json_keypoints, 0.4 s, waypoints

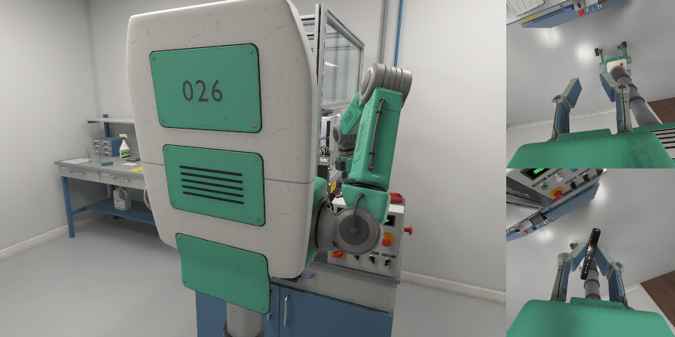R 490 -176 430, 14 -11 -98, -58 -81 1, 14. L 456 236 452, 0 0 -100, -1 -100 0, 35. Base. Camera -692 -399 781, 86 46 -23, 47 -88 0
{"right": {"points": [473.2, -163.5, 548.5, 500.0, -162.4, 430.2, 480.2, -190.1, 430.4]}, "left": {"points": [456.3, 236.1, 571.9, 455.7, 208.8, 451.9, 456.4, 263.4, 451.9]}, "base": [0.0, 0.0, 0.000]}

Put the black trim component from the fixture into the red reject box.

{"right": {"points": [474.3, -164.3, 548.6, 498.6, -164.3, 430.2, 482.2, -187.5, 430.3]}, "left": {"points": [456.4, 236.5, 571.7, 455.9, 209.2, 451.7, 456.9, 263.7, 451.7]}, "base": [13.1, -127.7, 0.061]}
